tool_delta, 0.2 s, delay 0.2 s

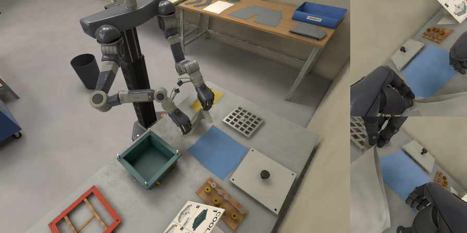R 1 827 621, 2 100 -1, 82 -3 -57, 47, tips 15 16 125, 21 78 125, 4 78 125, -12 79 121, -28 81 110. L 125 764 701, 8 99 -11, -55 14 82, 0, tips 9 -41 124, 18 -50 125, 4 -55 127, -12 -47 122, -28 -49 109. Base. Camera 916, -4 76 65, 100 5 0

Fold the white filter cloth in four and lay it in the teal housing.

R511496522502500500499t500500500i500500500m500500500r500500500l500500500 Lt509476490i502514494m501510495r500500500l500500500 B500500500
